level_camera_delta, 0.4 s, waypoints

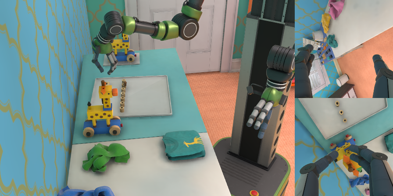R -212 747 1337, 3 100 -1, 94 -4 -35, 24, tips 0 -21 145, 12 20 146, -12 20 147. L 328 712 854, -45 66 -59, 40 75 53, 126, tips 0 75 145, 12 -74 147, -12 -74 147. Base. Camera 1029, -2 56 83, 100 4 0

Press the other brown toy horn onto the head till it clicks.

R531557667501500501500t500500500i500501500m500500500 L500500500 B500500500
